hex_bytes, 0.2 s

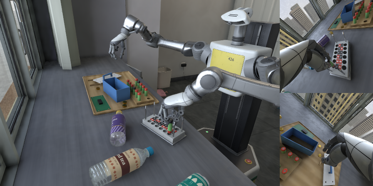R -139 316 1197, 0 100 0, -88 0 -48, 22, tips 15 31 134, 26 69 135, 7 69 135, -11 43 72. L 125 427 630, -1 100 7, 97 3 -25, 9, tips 16 -38 134, 26 -63 136, 7 -64 135, -11 -47 60. Base. Camera 521, 0 43 90, 100 0 0

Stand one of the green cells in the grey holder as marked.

800800800800800800CA78008008008008008008008008008008008008097FC80A7F27EA7FFFFF800800800800800800800800800800800800800800800
